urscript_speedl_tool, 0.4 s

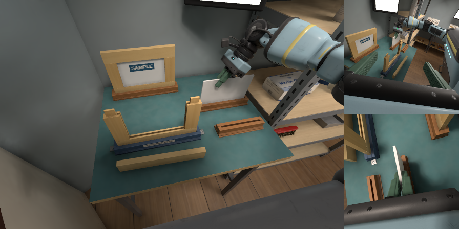R 187 376 494, -50 86 -13, -20 3 98, 6. L -345 120 91, 82 25 51, 52 1 -85, 110. Base. Head -12 49. Camera 513, 0 76 65, 100 0 0

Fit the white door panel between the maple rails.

speedl(in_tool([0.037, -0.003, -0.061, 0.00, 0.00, 0.00]), a=5) # right
rq_move(254) # right
speedl(in_tool([0.000, 0.000, 0.000, 0.00, 0.00, 0.00]), a=5) # left
rq_move(0) # left
set_base([0.000, 0.000, 0.000])
set_head([0.00, 0.00])
